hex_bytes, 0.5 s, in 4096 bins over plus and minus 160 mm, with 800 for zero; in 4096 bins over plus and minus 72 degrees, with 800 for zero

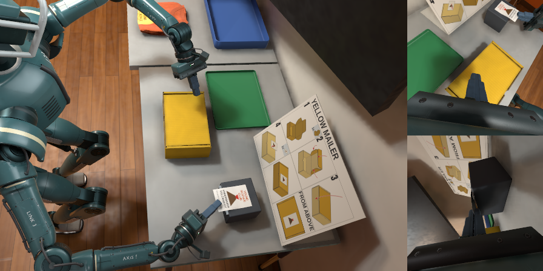R 159 980 347, 71 0 70, 1 100 -1, 0. L 80 893 728, 34 81 -47, -80 -1 -60, 0. Base. Camera 1060, 10 85 52, 99 -12 0

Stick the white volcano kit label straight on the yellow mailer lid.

7445FD79F800800800FF8800800800800800800FFF800800800
